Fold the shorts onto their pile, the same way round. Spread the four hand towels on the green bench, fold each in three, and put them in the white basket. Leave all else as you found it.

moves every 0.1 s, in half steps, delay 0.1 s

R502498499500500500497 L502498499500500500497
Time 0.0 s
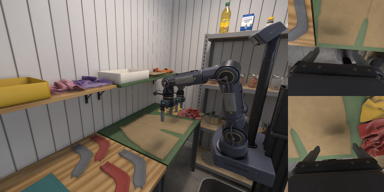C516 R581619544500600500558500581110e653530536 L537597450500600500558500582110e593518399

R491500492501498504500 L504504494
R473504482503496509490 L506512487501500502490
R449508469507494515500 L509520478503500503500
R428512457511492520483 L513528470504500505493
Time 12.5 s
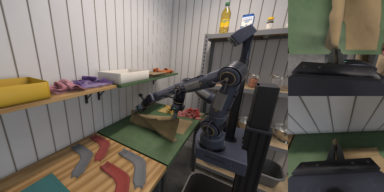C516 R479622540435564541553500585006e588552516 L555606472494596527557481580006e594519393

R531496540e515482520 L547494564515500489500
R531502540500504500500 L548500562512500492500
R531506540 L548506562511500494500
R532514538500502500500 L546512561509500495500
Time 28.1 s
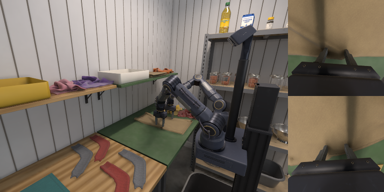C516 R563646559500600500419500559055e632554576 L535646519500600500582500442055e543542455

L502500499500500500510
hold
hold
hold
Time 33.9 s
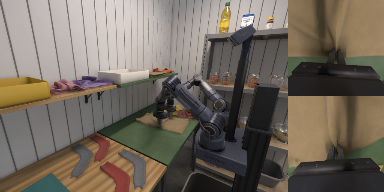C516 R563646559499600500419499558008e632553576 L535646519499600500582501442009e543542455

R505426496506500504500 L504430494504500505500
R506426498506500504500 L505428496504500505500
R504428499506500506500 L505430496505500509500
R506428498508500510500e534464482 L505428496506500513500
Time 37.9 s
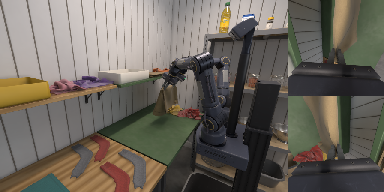C516 R566563556460587529429451550008e668511546 L538563516460587529571549449008e572508422

R502458499e500456500 L501458497e498458501
R501456497e500458500 L501456497e500458500
R501458497e500458500 L501458497e501458502
R502456499e500458500 L501456497e500458500
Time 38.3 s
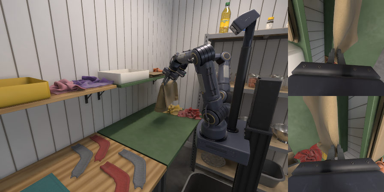C516 R566554557460587529429451550008e668502546 L538554517459587529570550449008e572499422

R502456499e501458502 L501458497e500458500
R501456497e501458502 L501456497e500458500
R501456497e501458502 L501456497e500458500
R502456499e500458500 L501456497e500458500
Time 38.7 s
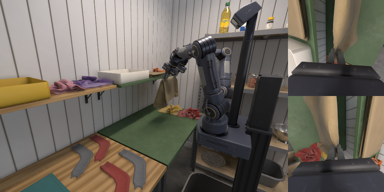C516 R566545557460587529429450550008e668493546 L538545516459587529570550449008e572490422

R502458499e500458500 L501460497e499458503
R504470499e501460502 L501470497e499458503
R503482497e501472502 L501482497e499472503
hold
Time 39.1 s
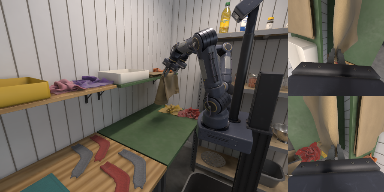C516 R566537557460587529429451550008e668484546 L538537516459587529570550449008e572481422

R502498499
hold
hold
hold
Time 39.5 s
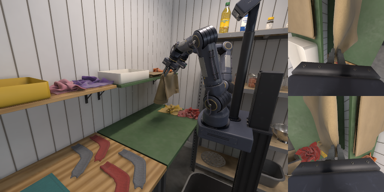C516 R566537557460587529429451550008e668483546 L538537516459587529570550449008e572480422

R504482499504500505500 L504480499504500505500
R507464502508500510500 L505462503508500510500
R511440502512500517500 L509440503512500517500
R512426504516500522500 L510426505515500520500
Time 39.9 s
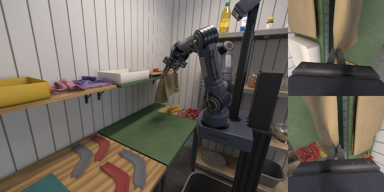C516 R567533557457585531431447549008e670482543 L538533517457585531569553451008e573479421

R511418507518500523500 L511418507517500524500
R509418508519500525500 L509418508517500524500
R508416510517500526500 L510418509519500525500
R510416509520500527500 L510416511520500527500
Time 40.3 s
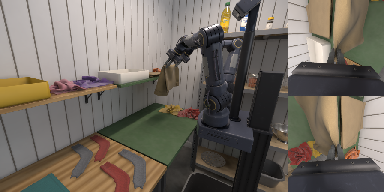C516 R569518558444573540441431542008e679479528 L540518519444573539559568457008e577479417

R510418509520500527500 L508418512520500527500
R508418512520500527500 L508418512520500527500
R507416515520500527500e522504452 L507416515520500527500
R508416516520500527500 L508416516520500527500
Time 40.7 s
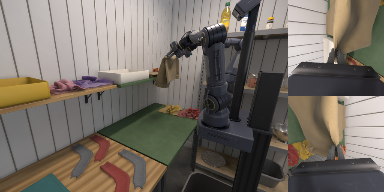C516 R570499561431553549457415530007e687479513 L542499522431553549543585469008e579478415

R506418517520500527500 L506418517520500527500
R504416518520500527500 L504418518520500527500
R505420520520500527500 L503420520520500527500
R505424520520500527500 L503426520520500527500
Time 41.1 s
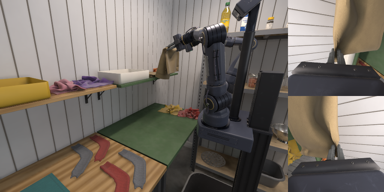C516 R571484565423534555472406520007e689479509 L543484525424535555528594480008e579478417

R502440518516500522500 L501440516517500524500
R500456513512500517500 L502456512512500517500
R502476506 L502476506508500510500
hold
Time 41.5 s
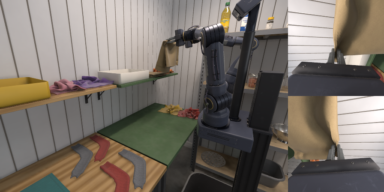C516 R571471569419515557488401508007e689480507 L543471529420515558512599491008e579478420

R503498497501500502500
hold
R501498497
hold
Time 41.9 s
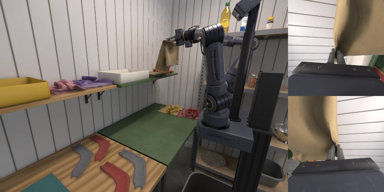C516 R571471569419514557489401508007e689480506 L543470529420514558511599492008e579478420

hold
L501498497
hold
hold
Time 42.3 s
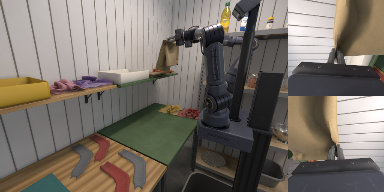C516 R571471569419514557489401508007e689480506 L543470529420514558511599492008e579478420

hold
hold
hold
L501498497
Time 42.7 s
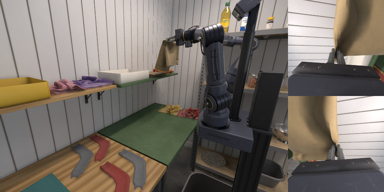C516 R571471569419514557489401508007e689480506 L543470529420514558511599492008e579478420

hold
hold
hold
R487478486508502510500 L487480486508498510500
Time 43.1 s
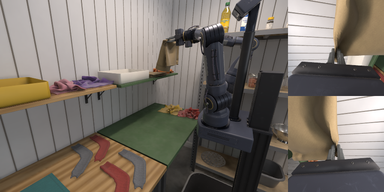C516 R571471569419514557489401508007e689480506 L543470529420514558511599492008e579478420

R473462475513502519500 L473464475512498517500
R475472477511500513500 L477470474511500513500
hold
hold
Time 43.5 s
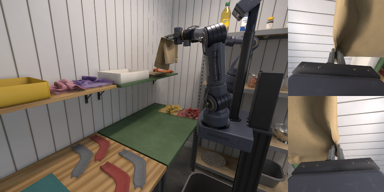C516 R567466566419504558497400502007e685479501 L539466526418505558504600498007e580478416

R505498503
hold
hold
B502500500
